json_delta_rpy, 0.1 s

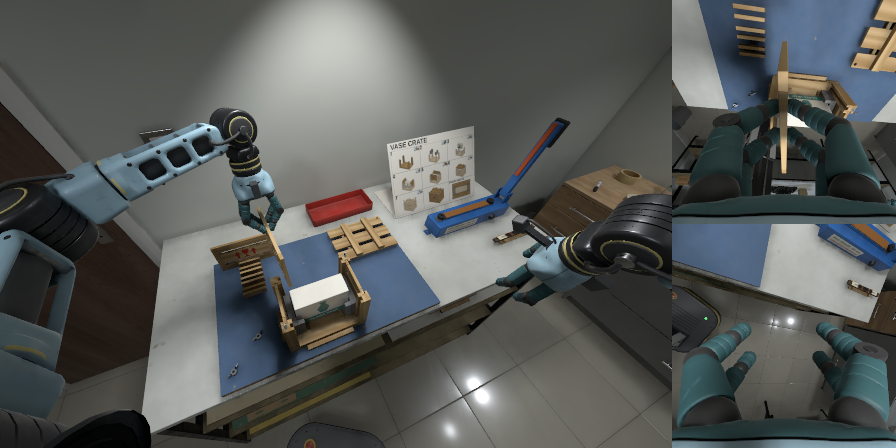R 432 -312 311, 37 -7 -93, 67 -67 32, 67, tips 18 -42 131, 19 41 131, -19 42 131, -19 -41 131. L 504 237 296, -17 -12 -98, 59 -81 0, 1, tips 19 8 129, 19 -9 130, -19 -9 130, -19 8 130. Base. Camera 134 11 712, 68 10 -72, 14 -99 0

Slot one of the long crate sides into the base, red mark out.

{"left": {"position": {"x": -3.5, "y": -6.5, "z": 1.8}, "rotation": {"roll": 0.0, "pitch": 0.0, "yaw": 6.9}, "grip": 0.00}}
